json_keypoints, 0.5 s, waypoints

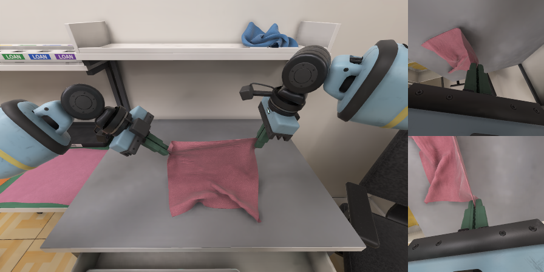R 603 -150 257, 20 17 -96, 98 -1 20, 2. L 594 109 238, 15 -64 -75, 90 -24 38, 2. Base. Head 0 36. Camera 244 0 539, 81 0 -59, 0 -100 0
{"right": {"points": [579.0, -170.9, 372.6, 592.5, -150.2, 254.7, 614.0, -150.3, 259.2]}, "left": {"points": [576.0, 186.2, 328.2, 603.4, 106.2, 242.4, 583.7, 111.4, 234.1]}, "base": [0.0, 0.0, 0.000], "head": [-0.001, 0.628]}

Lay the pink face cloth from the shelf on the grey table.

{"right": {"points": [632.8, -171.2, 336.8, 653.8, -150.6, 220.1, 673.1, -150.7, 225.2]}, "left": {"points": [627.8, 182.1, 296.5, 661.4, 105.8, 209.5, 643.0, 111.0, 200.5]}, "head": [-0.002, 0.629]}
